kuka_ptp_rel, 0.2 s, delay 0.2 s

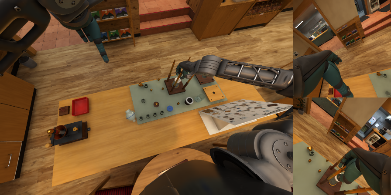R joints 87 100 -99 134 51 -58 58, 420 -409 271, -1 -1 -100, 98 -21 -1, 20, tips 15 29 124, 24 65 125, 6 64 125, -10 40 66. L joints 110 14 -77 89 73 -98 72, 531 -39 564, 0 0 -100, -100 0 0, 96, tips 15 12 123, 21 -106 124, 4 -106 125, -13 -107 122. Torso joints 497. Head -31 67. Camera 210 -30 797, 33 -20 -92, -52 -86 0

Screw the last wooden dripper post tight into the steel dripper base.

R: PTP_REL {A1 -0.97, A2 -0.40, A3 1.31, A4 -4.77, A5 17.56, A6 3.02, A7 -27.50}
R: GRIP(20.3)
